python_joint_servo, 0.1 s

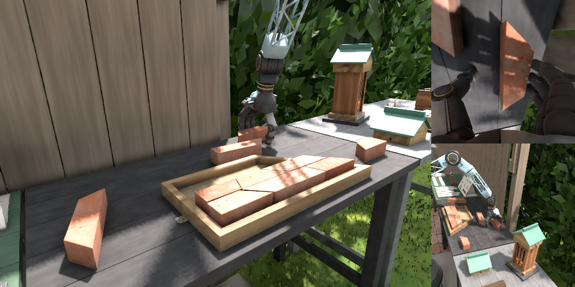R joints 57 54 -7 88 18 28 -27, 451 -699 41, 14 -15 -98, 65 -73 20, 103, tips 0 -64 176, 30 62 179, 0 63 178, -30 63 178. Torso joints 503. Base. Camera 471 365 363, 13 -94 -33, -99 -13 -4
arm.servo_j([0.993, 0.934, -0.125, 1.542, 0.315, 0.487, -0.475])
arm.gripper.move(0.103)
arm.move_thumb(0.000, -0.064, 0.176)
arm.move_index(0.030, 0.062, 0.179)
arm.move_middle(0.000, 0.063, 0.178)
arm.move_ring(-0.030, 0.063, 0.178)
torso.move(0.503)
base.move(0.000, 0.000, 0.000)

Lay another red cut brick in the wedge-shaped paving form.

arm.servo_j([0.989, 0.950, -0.131, 1.505, 0.313, 0.511, -0.464])
arm.gripper.move(0.100)
arm.move_index(0.030, 0.059, 0.178)
arm.move_middle(0.000, 0.059, 0.178)
arm.move_ring(-0.030, 0.059, 0.178)
